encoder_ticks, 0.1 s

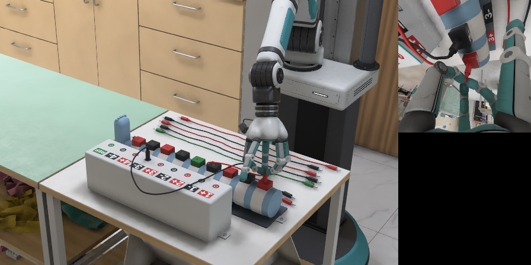R joints -18 33 91 16 34 -99, 696 253 127, 32 27 -91, -30 94 17, 3, tips 0 -10 131, 104 -34 137, 6 7 131, -6 7 131, -102 -33 138. Torso joints 608. Base. Camera 1972 956 1006, -72 -52 -46, -59 81 1
1839,2424,3081,2232,2431,922,3,0,-10,131,104,-34,137,6,7,131,-6,7,131,-102,-33,138,608,0,0,2048

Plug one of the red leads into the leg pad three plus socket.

1840,2415,3079,2229,2441,926,25,0,-22,133,113,-36,130,12,17,132,-12,17,133,-113,-37,129,608,0,0,2048
